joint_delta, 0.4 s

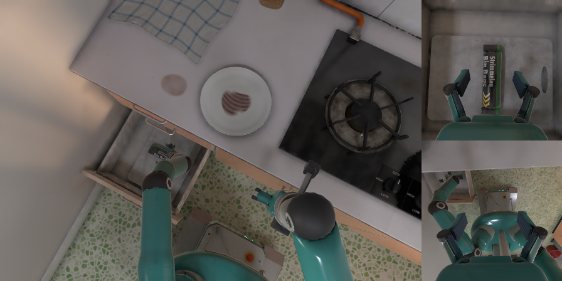R joints -45 39 56 -14 99 44, 434 64 912, 0 0 -100, 0 -100 0, 96. L joints 38 92 67 -111 43 155, 431 495 212, 0 56 -83, 100 -1 -1, 85. Torso joints 267. Camera 402 222 1614, 14 7 -99, 46 -89 0

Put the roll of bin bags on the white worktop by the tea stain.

L516600342542474423500
